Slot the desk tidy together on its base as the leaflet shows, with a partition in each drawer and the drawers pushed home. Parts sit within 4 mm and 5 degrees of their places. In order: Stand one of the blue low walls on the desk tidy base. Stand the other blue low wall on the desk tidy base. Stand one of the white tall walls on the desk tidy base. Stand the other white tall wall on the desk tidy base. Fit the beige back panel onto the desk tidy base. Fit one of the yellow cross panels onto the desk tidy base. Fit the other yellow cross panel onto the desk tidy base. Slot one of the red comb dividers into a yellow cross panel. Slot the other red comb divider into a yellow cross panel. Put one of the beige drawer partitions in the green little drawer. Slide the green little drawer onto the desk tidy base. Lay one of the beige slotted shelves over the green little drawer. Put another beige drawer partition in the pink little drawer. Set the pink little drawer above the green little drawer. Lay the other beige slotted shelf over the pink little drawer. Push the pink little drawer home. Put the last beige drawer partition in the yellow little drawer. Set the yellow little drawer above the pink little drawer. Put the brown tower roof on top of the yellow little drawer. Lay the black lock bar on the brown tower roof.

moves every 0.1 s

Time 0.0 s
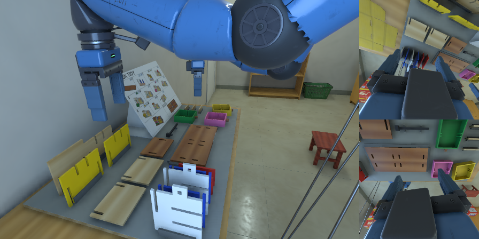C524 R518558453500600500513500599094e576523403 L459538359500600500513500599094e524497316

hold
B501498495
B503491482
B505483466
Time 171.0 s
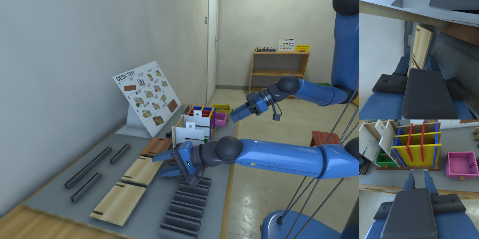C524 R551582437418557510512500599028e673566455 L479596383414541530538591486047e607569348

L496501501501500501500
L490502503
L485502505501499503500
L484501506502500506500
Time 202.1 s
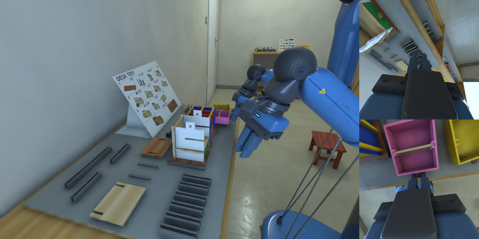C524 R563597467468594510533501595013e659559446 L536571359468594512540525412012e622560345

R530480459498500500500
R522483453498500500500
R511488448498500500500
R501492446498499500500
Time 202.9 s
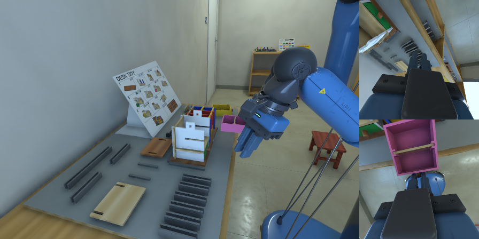C524 R567588426467594507532504595013e654560450 L536571359467594512540525412012e622560345

R475499449501498500500
R474499451502498500500
R475499456502498500500
R479500463501498500500
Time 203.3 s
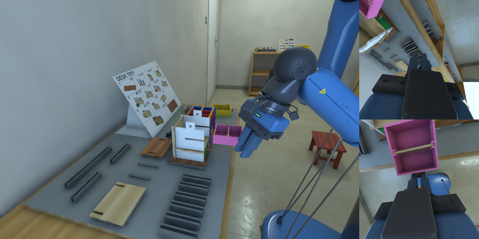C524 R554588403467594509529501596013e637558439 L536571359467594512540525412012e622560345

R486500478501499500500
R494500492
R498500498
R499500499
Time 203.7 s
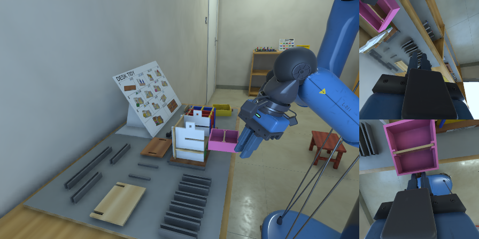C524 R550588397467594510528500596013e632557435 L536571359467594512540525412012e622560345

hold
R499500499
hold
hold
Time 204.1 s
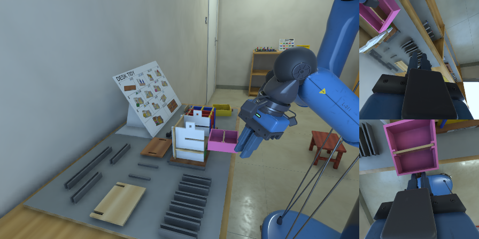C524 R550588396467594510528500596013e631557435 L536571359467594512540525412012e622560345

hold
R496499502
R493499504
R495499504
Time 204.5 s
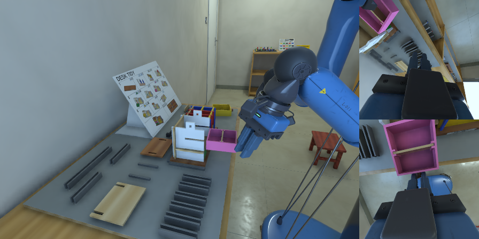C524 R548588397467594510528500596013e630557435 L536571359467594512540525412012e622560345

R497499503
R497499503
R497499502
R497499499500501500500
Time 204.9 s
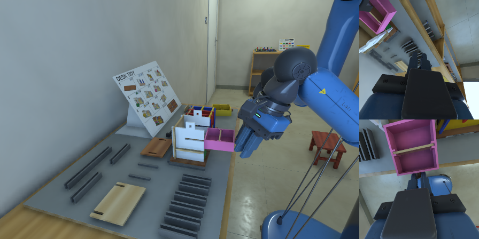C524 R547588398467594509528500596013e630557435 L536571359467594512540525412012e622560345

R498500497500502500500
R499500498
R499499499500501500500
hold
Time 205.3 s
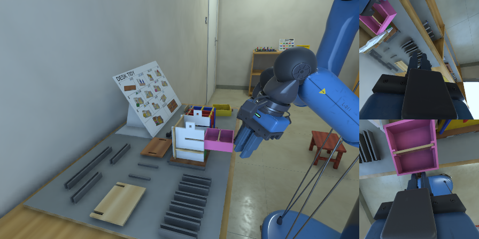C524 R546588398467594510530500595013e629556434 L536571359467594512540525412012e622560345

hold
hold
R490500503
R478501506500501501500
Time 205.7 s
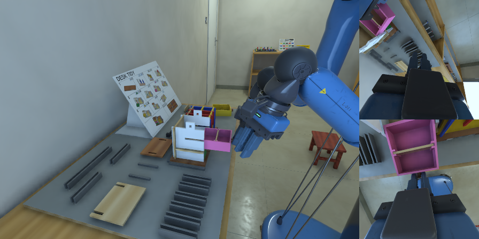C524 R543588399467594510531500595013e628556433 L536571359467594512540525412012e622560345

R472501507
R471500508500501500500
R471500508
R472500507500501501500
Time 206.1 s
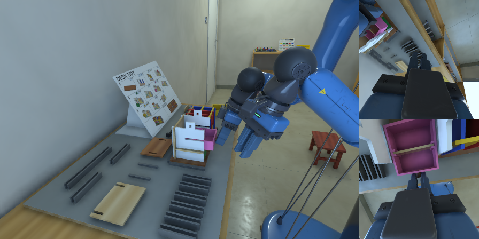C524 R530589402468594511532500595013e619553432 L536571359467594512540525412012e622560345

R478501506
R485501505
R492500502
R498500500500500500500
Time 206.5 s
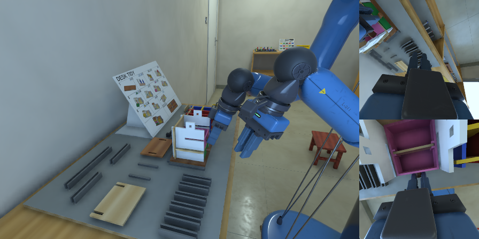C524 R524589404467594511533500594013e614551431 L536571359467594512540525412012e622560345

hold
hold
R500500501500500500515 L500500500500500500535
hold
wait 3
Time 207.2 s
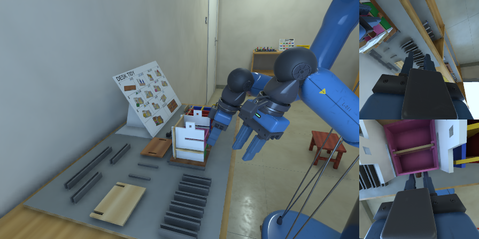C524 R524589404467594511533500595028e614551431 L536571359467594512540525412037e622560345

hold
hold
hold
R503494499 L490502498503497502500
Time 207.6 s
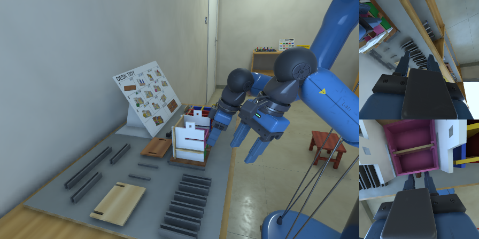C524 R524589404467594511533500594028e614551431 L535571359467594512540525412047e622560345

R508484497 L471505496509493507500
R513481501500499502500 L456508494514489511500
R516483511501498506500 L447510492517487512500
R519485522503496511500 L444511491518486513500
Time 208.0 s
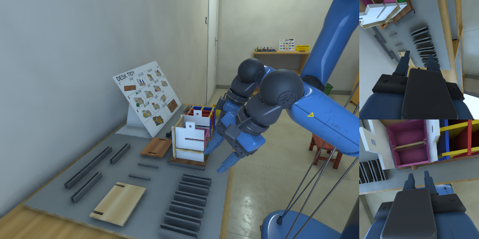C524 R530581407461591511530501595028e619553433 L515576357451583525548550428047e617560346

R522486532504494515500 L444510491518486514500
R525486537504493518500 L444509491518485515500
R525486539504493518500 L444509490518485515500
R524487538504494518500 L445509490517486514500
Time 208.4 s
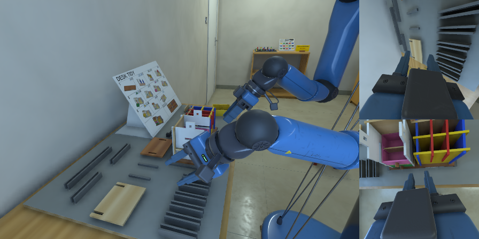C524 R540576421440579512521502598028e642559444 L492580354432566533549574453047e609560345

R521488536504495518500 L447509489516486513500
R517490531503496517500 L454507490514487512500
R514491525502496514500 L463505492511490510500
R511493518502497510500 L474504494508493507500
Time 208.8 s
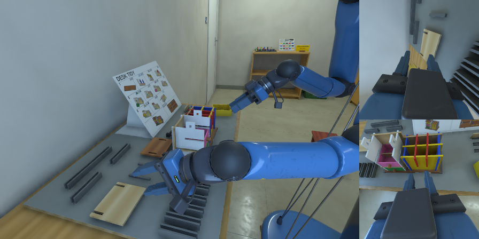C524 R550570435421561510513501599028e666558454 L470583350416544531540590481047e600559344

R507496511501499506500 L484502496505495505500
R504498506501499503500 L491501498503497503500
L496501499
hold
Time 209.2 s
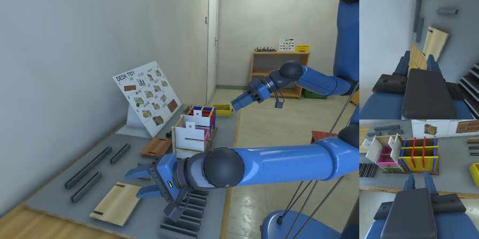C524 R551570437419557510512500599028e672557455 L467584349414540530538592487047e597558343

hold
hold
R500502500 L501502501
R500509500e500509500 L501509500e500509500
R500517500e500518500 L500517500e500518500
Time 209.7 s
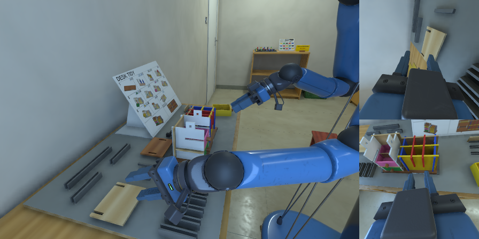C524 R551573437419557510512500599028e672558455 L467587349414540530538591486047e597559343

R500521500e500521500 L500522500e500522500
R500521500e501520501 L499521500e500520500
R500519500e500520500 L500518500e500520500
R500512500e499516500 L500511500e500515500
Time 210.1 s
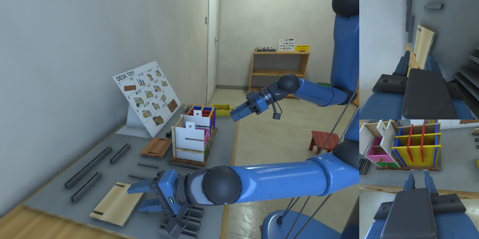C524 R551582437419558510512500599028e672567455 L467596349414540530538591487047e597569343

R500503500
hold
hold
hold
hold
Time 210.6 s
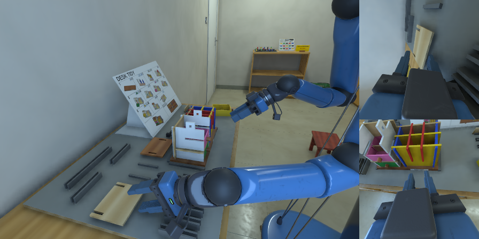C524 R551582437419557510512500599028e672569455 L467596349413540530538591487047e597570343

L494502502500500501500
L488503505501500502500
L484502506502500505500
L483500505502500507500
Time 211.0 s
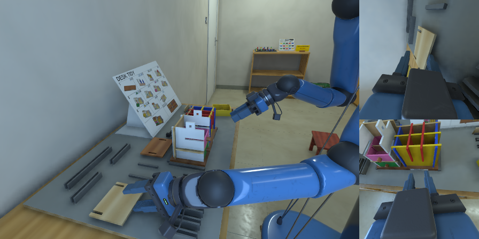C524 R551582437419557510512500599028e672569455 L463597351412538530536593488047e593569343

L484499505502500508500
L485499505502500507500
L489499503502500505500
L493500502501500503500
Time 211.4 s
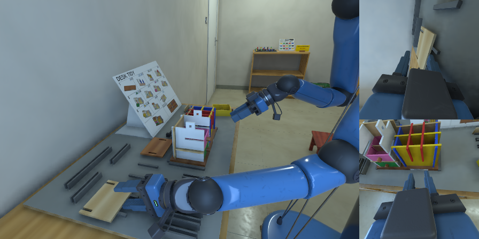C524 R551582437419557510512500599028e672569455 L456597353409526532525596491047e588568343

L497500501
hold
hold
L501500500
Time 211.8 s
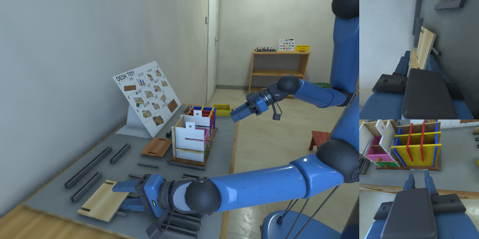C524 R551582437419557510512500599028e672569455 L455597354409526532525597491047e587568343

L502500499
L503500499
hold
hold
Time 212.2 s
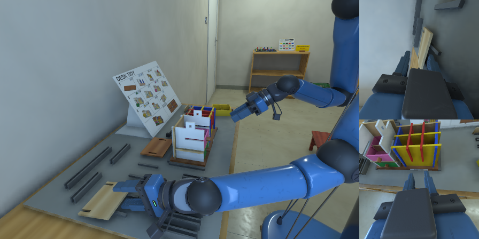C524 R551582437419558510512500599028e672569455 L456597354409526532525597491047e588568343

hold
L497500501500500502500
L493500502501500503500
L490500503
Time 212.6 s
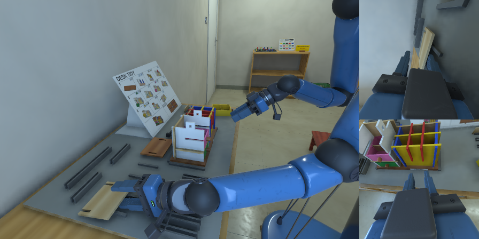C524 R551582437419557510512500599028e672569455 L454597354408524532523597492047e586567343

L490501503501500502500
L493500503
hold
L500499500500500501500
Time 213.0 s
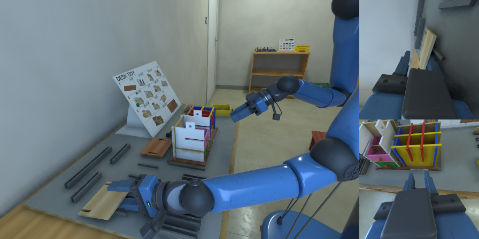C524 R551582437419558510512500599028e672569455 L451597355408523532521597493047e583566343

L501499500
hold
L500500500500500500460
L500500500500500500460
L500499500500500500460
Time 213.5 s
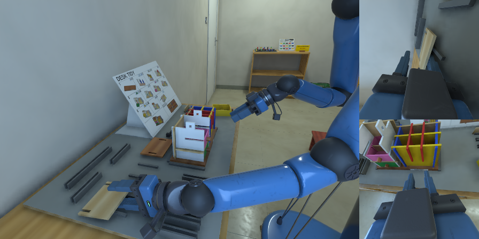C524 R551582437419557510512500599028e672569455 L451597355408522532521598493047e583566343

hold
L500500500500500500460
L500500500500500500472
hold
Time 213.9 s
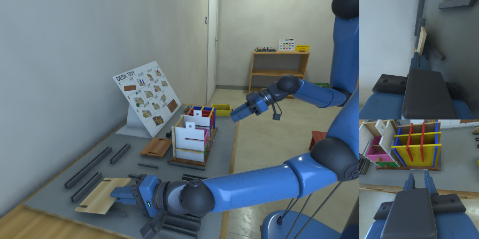C524 R551582437419557510512500599028e672569455 L451597355408522532521597493005e583566343

hold
hold
hold
L501498501
L502491501
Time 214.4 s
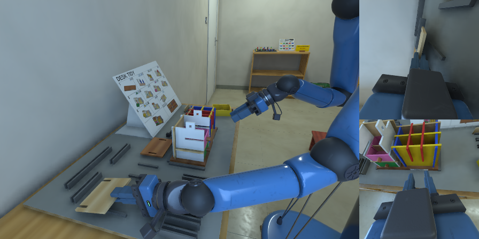C524 R551582437419557510512500599028e672569455 L452597355408522532521597493005e584566343

L506483503500500501500
L520480510500499502500
L534481516500497502500
L541480518500496503500
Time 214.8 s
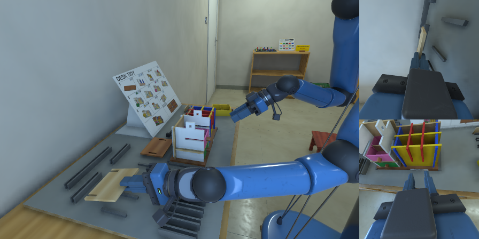C524 R551582437419558510512500599028e672569455 L460589358407521529520598493005e595570345

L543479519500497504500
L543478519500497504500
L543477518500497503500
L542475516500497504500
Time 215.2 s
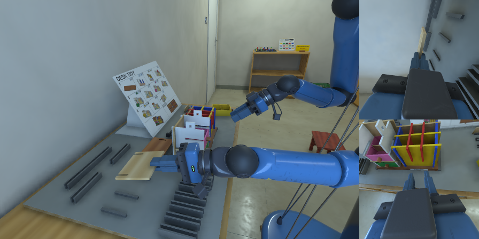C524 R551582437419557510512500599028e672569455 L480580366404517524516599494005e616572346

L542474516500497504500
L542474516501497504500
L542474516501497504500
L542474515500498504500
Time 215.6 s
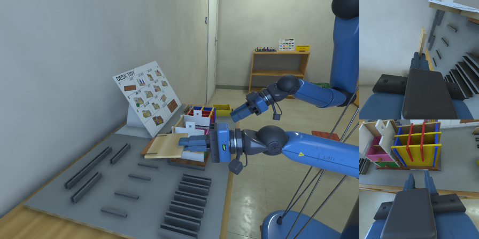C524 R551582437419557510512500599028e672569455 L499568372403512519511599495005e633570341

L543475515501498504500
L545479515501499504500
L545484516501500504500
L545494517502501503500
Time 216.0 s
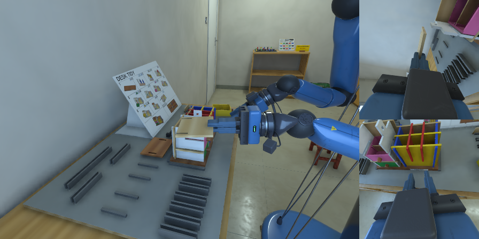C524 R551582437419557510512500599028e672569455 L519559378402506517505600496005e646565328

L544504519502503503500
L540516521501505503500
L535527523501506503500
L529535525501507502500
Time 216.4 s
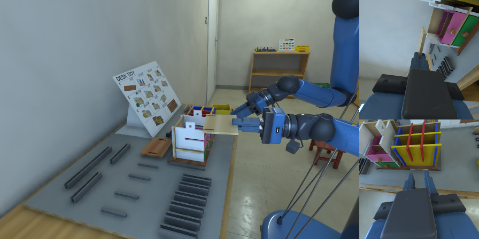C524 R551582437419557510512500599028e672569455 L538564386403501524501600499005e644559309

L523539526501507501500
L512536524501506500500
L502528520500504500500
L497518513
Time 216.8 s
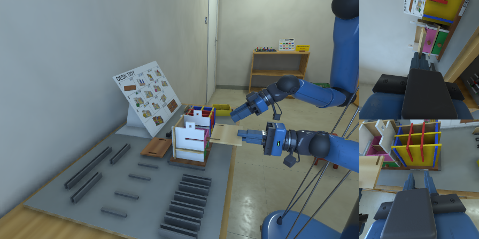C524 R551582437419558510512500599028e672569455 L544579396405499532499600500005e634561307

L496507507500501500500
L496502502
hold
L499500500
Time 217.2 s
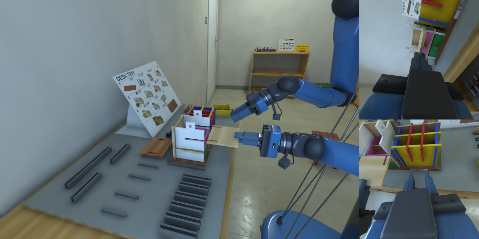C524 R551582437419557510512500599028e672569455 L542581398406499533499600501005e634562310

hold
hold
hold
L496499502
L493499504
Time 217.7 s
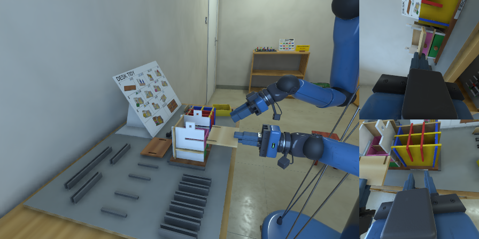C524 R551582437419557510512500599028e672569455 L542581398406499533499600500005e634563311

L494499504
L496500502
L498501501
hold
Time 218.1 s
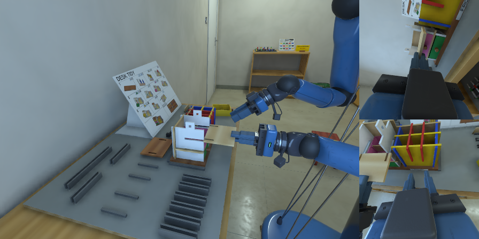C524 R551582437419557510512500599028e672569455 L540581399405499533499600501005e634564313

L499502501
L498502501
L497500501
hold
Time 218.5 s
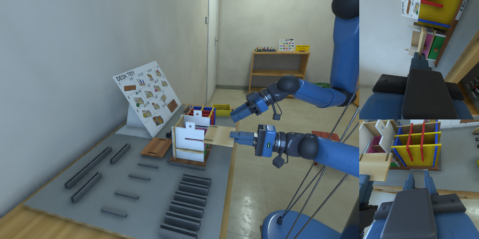C524 R551582437419558510512500599028e672569455 L539582400406499533499600500005e634564313

L500499500
L500499500
hold
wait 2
L492499502
